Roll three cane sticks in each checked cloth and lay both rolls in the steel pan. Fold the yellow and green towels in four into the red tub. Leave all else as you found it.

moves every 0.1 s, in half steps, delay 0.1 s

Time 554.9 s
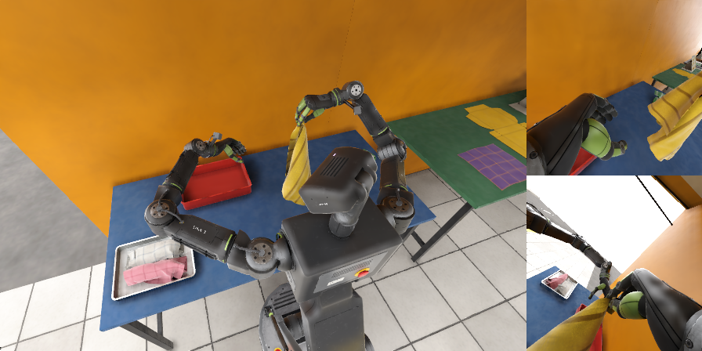C549 R536648449442581491424442470000t515549623i523555627m502549626r488547622l472549609e626673432 L474689447573568495491503400047t515484625i521422625m504422626r487422622l473420609e424663351

R506462490519476507500 L508512484494504476500
R504464489519476507500 L510514485494502476500e496538499
R504468491517478507500e474474505 L510514485495502479500e497540497
R504474491513482505500 L508512486496502481500e500534500
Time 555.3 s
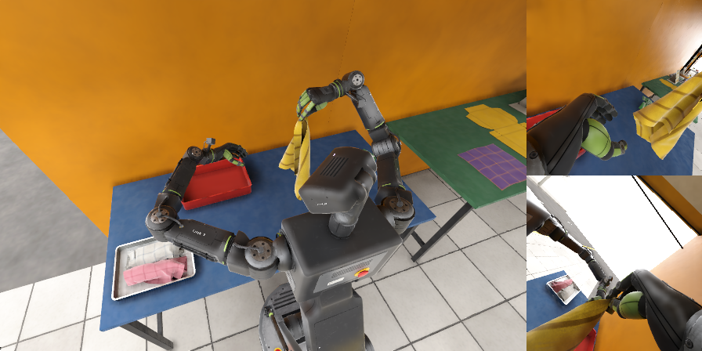C549 R537641448439578492435444449000t515549623i523555627m501550626r488547622l472549609e619669434 L475692444584553491489501401047t515484625i521422625m504422626r487422622l473420609e423670350

R505480493511486504500 L506508490497502486500e502528501
R504486495507490503500 L507508492497502490500e503526503
R503490497 Le502510505
R503496497502498501500
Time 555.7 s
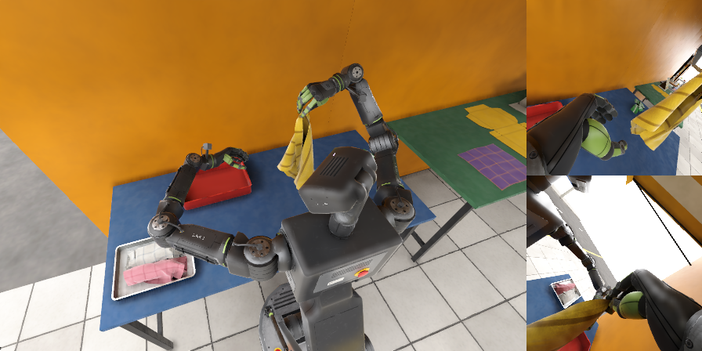C549 R537636447437577491443446438000t514549623i523554627m501550627r488547622l472549609e616665435 L476694442589543489488500401047t515484625i521422625m504422626r487422622l473420609e422676349

hold
hold
hold
hold
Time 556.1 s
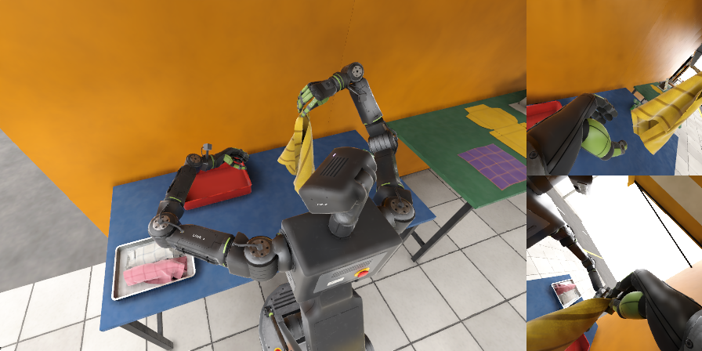C549 R537636447437577491444447437000t514549623i523554627m501550627r488547622l472549609e615665435 L477694442590543488487500401047t515484625i521422625m504422626r487422622l473420609e422676349

hold
hold
hold
hold
